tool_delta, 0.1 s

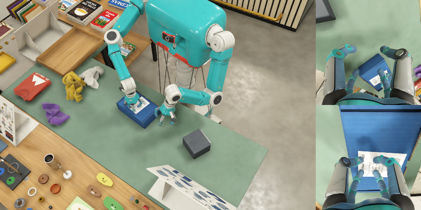R -264 1414 972, -1 100 1, 100 1 5, 35, tips 0 -24 124, 23 0 123, 0 24 123, -24 0 123. L -79 1338 823, -28 95 -11, -43 -23 -87, 73, tips 0 43 123, 43 0 123, 0 -43 123, -43 0 123. Base. Camera 1501, -7 82 57, 100 8 0

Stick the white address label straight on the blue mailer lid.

R499498511500500500499t500501499i500500500m500500500r499500500 L500499500500500500501t500500500i500500500m500500500r500500500 B500500500
